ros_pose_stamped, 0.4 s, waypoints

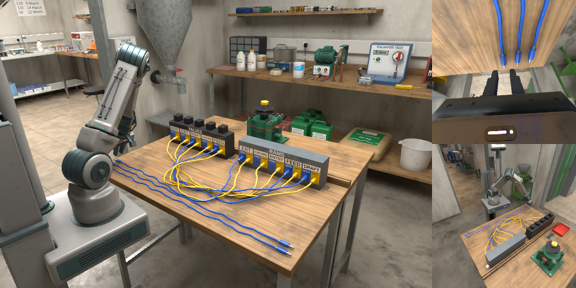R 333 424 58, -8 49 -87, -99 -13 1, 22. Base. Camera -186 -860 664, 61 68 -41, 73 -68 -4
pose: {position: {x: 0.3328, y: 0.4237, z: 0.0582}, orientation: {x: -0.726, y: 0.637, z: 0.197, w: 0.165}}
gripper: {position: 0.0223}
base: {forward: 0.0000, left: 0.0000, turn_left: 0.000}

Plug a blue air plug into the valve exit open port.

pose: {position: {x: 0.3333, y: 0.4261, z: 0.0143}, orientation: {x: -0.723, y: 0.641, z: 0.196, w: 0.166}}
